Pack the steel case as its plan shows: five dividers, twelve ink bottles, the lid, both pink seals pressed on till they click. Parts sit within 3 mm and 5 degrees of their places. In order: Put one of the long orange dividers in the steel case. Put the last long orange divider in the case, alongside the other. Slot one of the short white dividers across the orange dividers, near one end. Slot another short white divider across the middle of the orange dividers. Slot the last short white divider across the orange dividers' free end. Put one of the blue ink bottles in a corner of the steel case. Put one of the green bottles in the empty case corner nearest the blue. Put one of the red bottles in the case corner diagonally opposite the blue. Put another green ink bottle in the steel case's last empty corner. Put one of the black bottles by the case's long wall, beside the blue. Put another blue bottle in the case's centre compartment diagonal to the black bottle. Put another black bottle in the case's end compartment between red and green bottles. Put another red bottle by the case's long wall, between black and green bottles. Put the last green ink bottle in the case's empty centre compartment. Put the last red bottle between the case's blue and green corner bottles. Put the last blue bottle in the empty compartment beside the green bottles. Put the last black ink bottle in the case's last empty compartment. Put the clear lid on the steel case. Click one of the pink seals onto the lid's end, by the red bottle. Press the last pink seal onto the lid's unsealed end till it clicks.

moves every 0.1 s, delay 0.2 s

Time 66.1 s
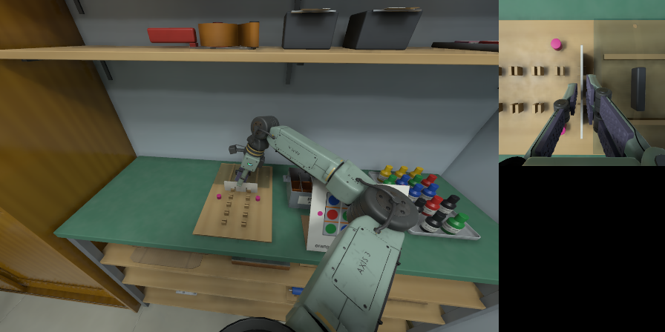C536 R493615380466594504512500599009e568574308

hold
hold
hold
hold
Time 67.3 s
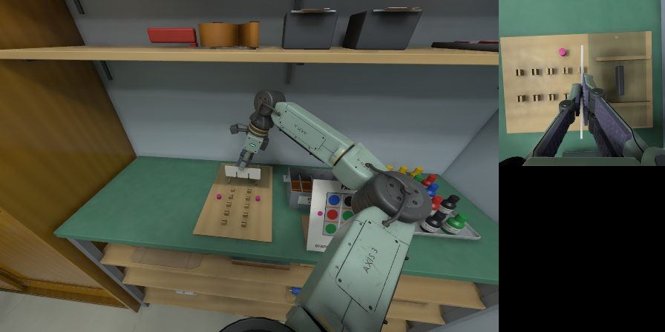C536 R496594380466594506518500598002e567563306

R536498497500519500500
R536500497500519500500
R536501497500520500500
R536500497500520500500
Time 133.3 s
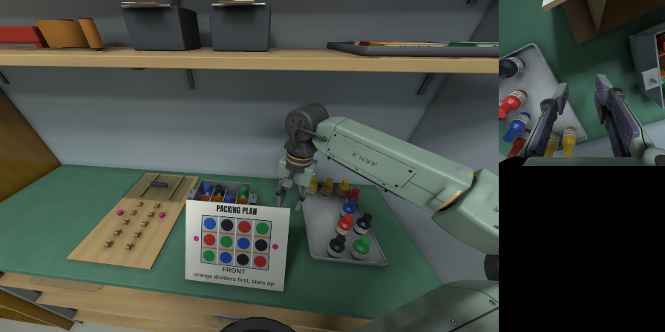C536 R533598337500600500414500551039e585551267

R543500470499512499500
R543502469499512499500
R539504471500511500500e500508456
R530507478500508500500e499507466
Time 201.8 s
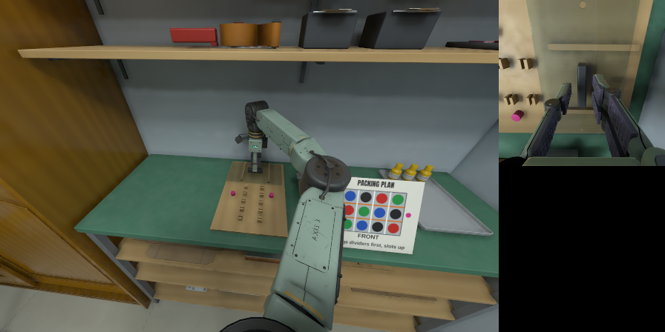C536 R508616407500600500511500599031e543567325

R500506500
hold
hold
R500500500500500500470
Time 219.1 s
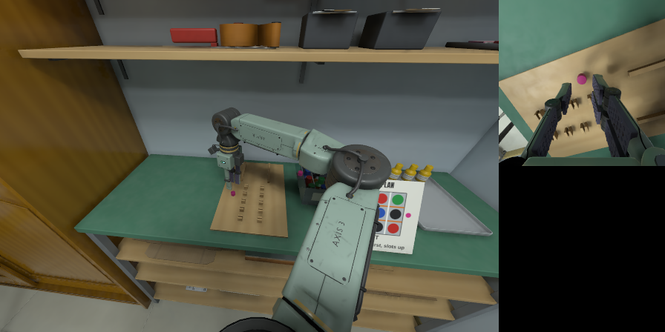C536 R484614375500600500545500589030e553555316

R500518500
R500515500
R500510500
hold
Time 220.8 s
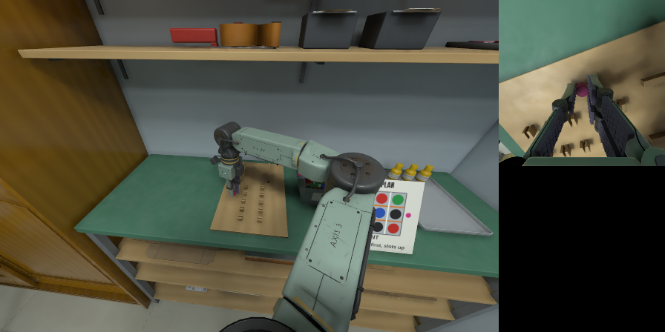C536 R484624375500600500545500589016e554560317

R509457500500503500500
R517452500500505500500
R529454500500508500500
R539460500500511500500
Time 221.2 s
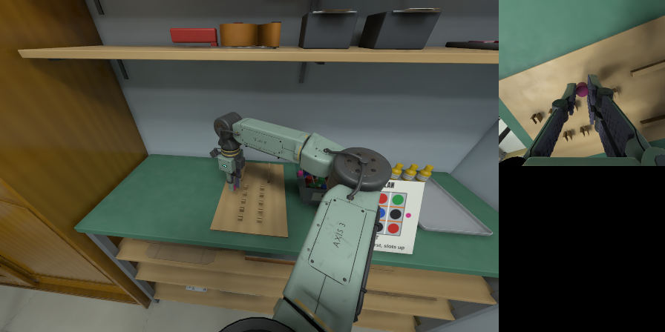C536 R486613375500600500547500588016e554555315

R548472500499514500500
R552481500499515500500
R555490500499516500500
R556495500500517499500
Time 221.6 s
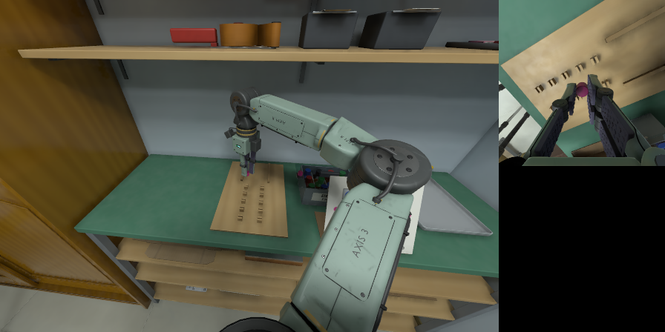C536 R502597375500600501560500580016e560548307

R556498500500517499500
R556499500500516499500
R556500501500516500500
R557501501500517500500
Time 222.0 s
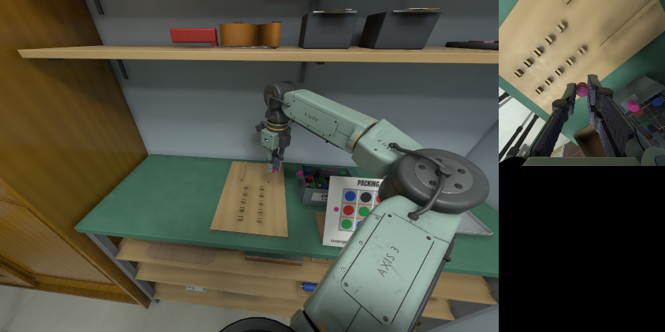C536 R525594375500600500577500563016e568547297

R558501500500517499500
R556501500500516499500
R557500500500517499500
R556500500500517500500
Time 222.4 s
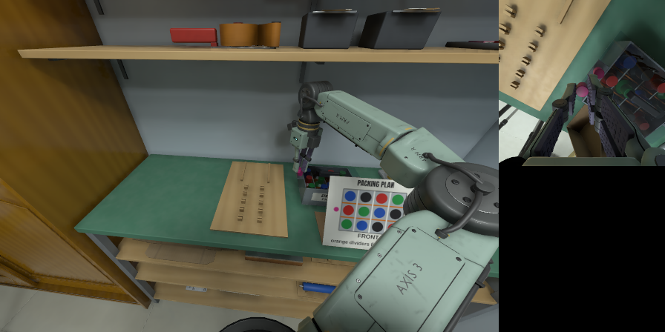C536 R549594375499600500590501543016e574548290

R557500500500517500500
R557501500500516499500
R557501500500516499500
R553501501501516499500
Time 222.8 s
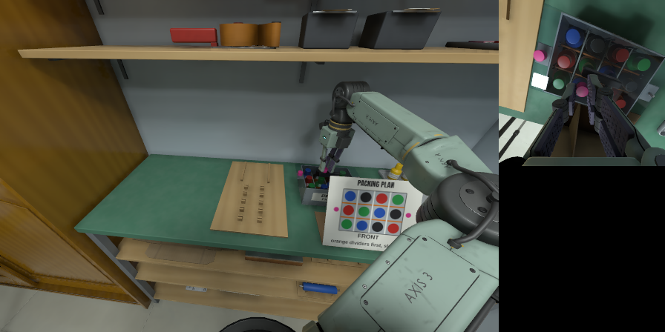C536 R576594375499600500599501517016e577550287

R549501500500515499500
R539501501500511499500
R528501501500508499500
R518502501500505499500
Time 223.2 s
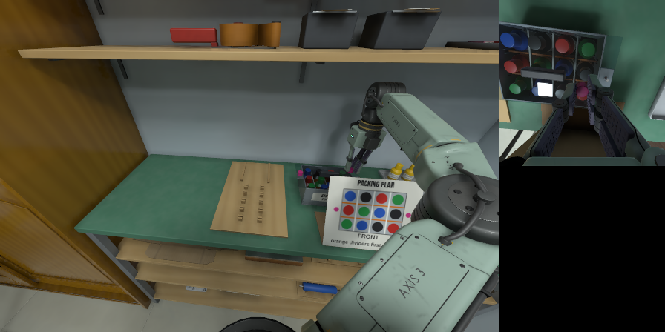C536 R596594375499600500600501497016e576551289

R509501501
hold
hold
hold
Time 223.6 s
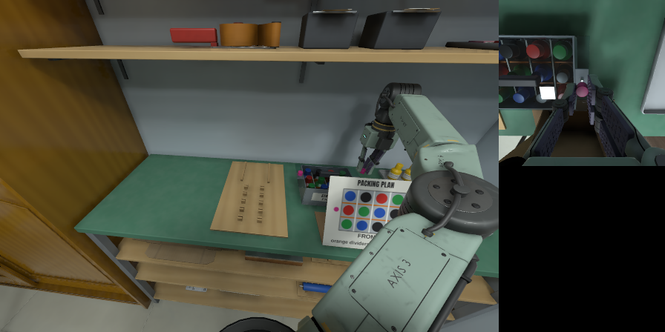C536 R605595375500600500599500488016e574553293

hold
R499510500
R499519500
R500519500
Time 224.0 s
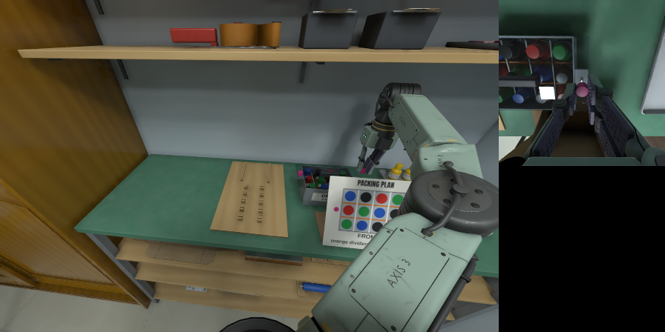C536 R605595375500600500599500488016e575553292

R501512500
R500508500501500500500
R500507500
hold
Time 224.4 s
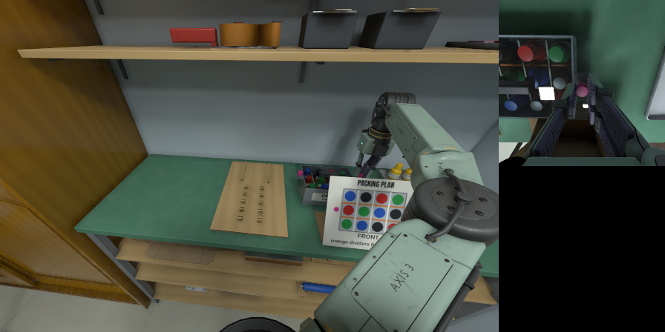C536 R605602375500600500599500488016e577556291

R500502500
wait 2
R500505500
R500509500
R500512500
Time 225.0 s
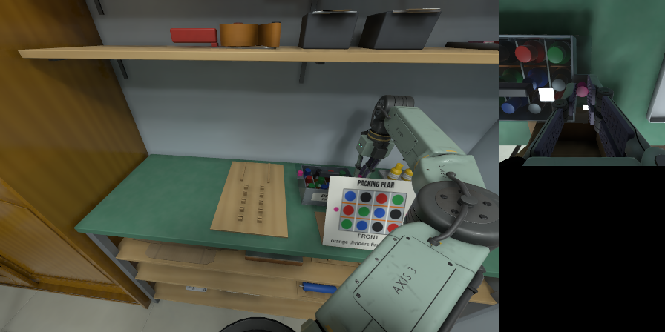C536 R605603375500600500599500488016e577556290

R500515500
hold
hold
R500514500
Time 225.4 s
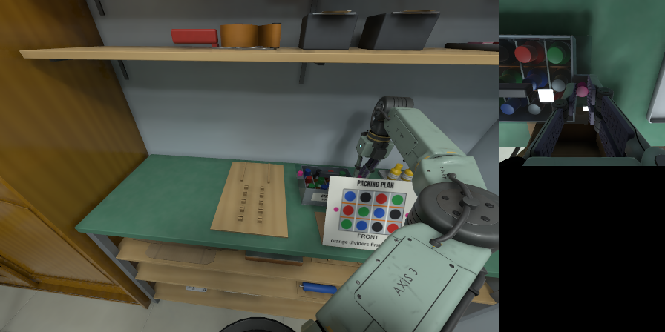C536 R605603376501600501599499488016e578557290

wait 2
R500510500
R500507500
R500503500
R500500500
R500499500
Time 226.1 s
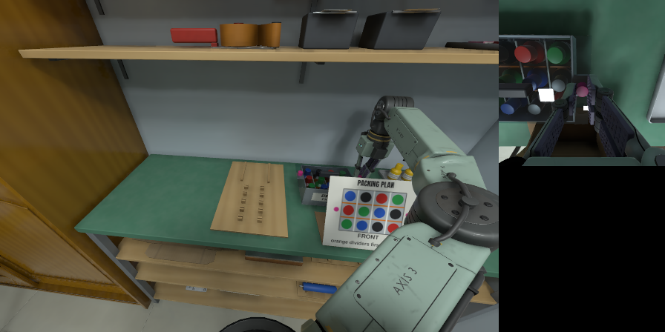C536 R605603375500600501599500488016e577556290

hold
hold
R500499500500500500510
hold
hold
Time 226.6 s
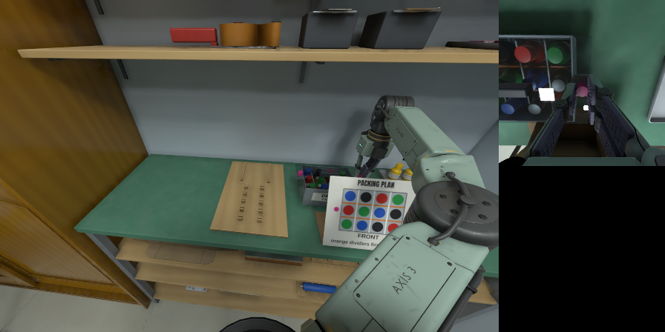C536 R605603375500600500599500488017e577556290

hold
hold
hold
R500490500
R500479499500500500524
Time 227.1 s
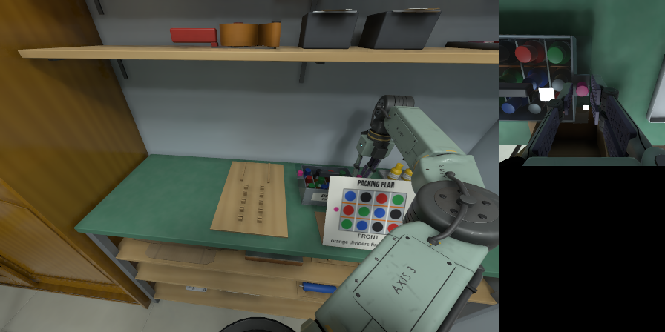C536 R605603375500600500599500488026e577556290

R497471495
R494470491
R491474485
R489481480
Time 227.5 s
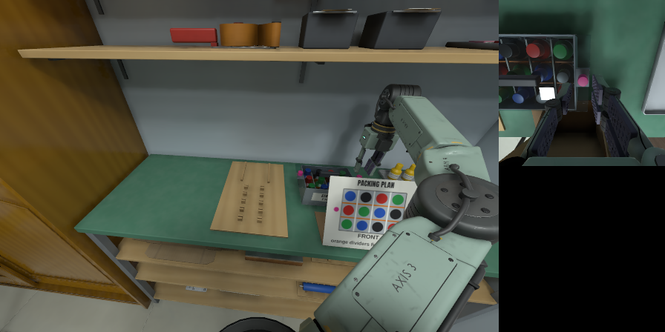C536 R604594374500600500599500488033e576553291

R489489479
R490495482
R494499490
R497500496
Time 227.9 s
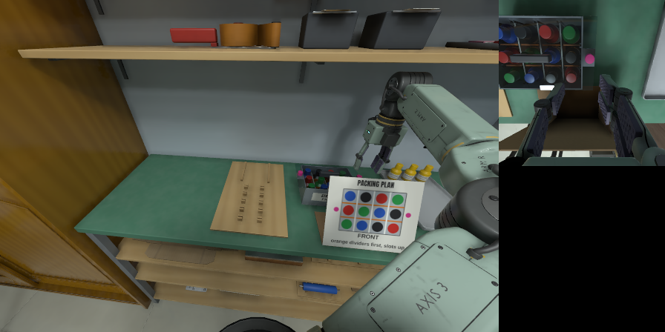C536 R599586366500600501599500488050e578547282

hold
hold
hold
hold
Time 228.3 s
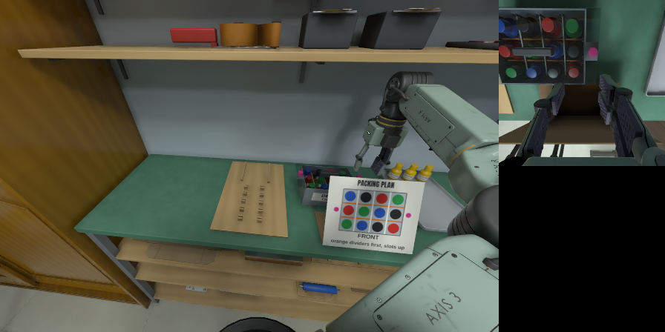C536 R598586364500600500599500488050e579546278

hold
hold
hold
hold
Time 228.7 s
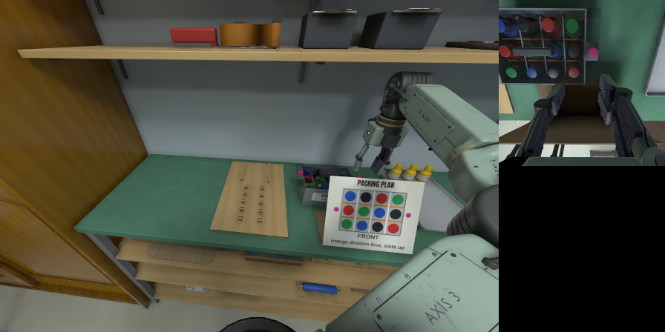C536 R598586364500600500599500488050e579546279

hold
hold
hold
hold
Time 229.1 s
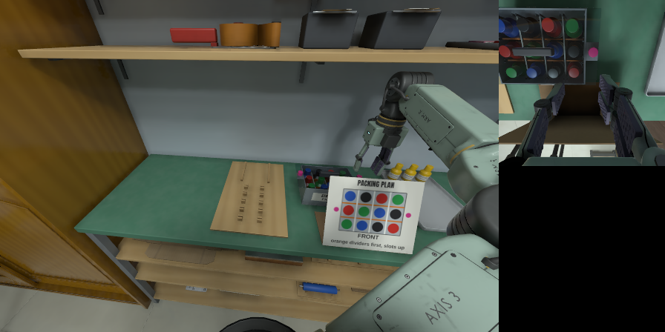C536 R598586364500600500599500488050e579546279

done
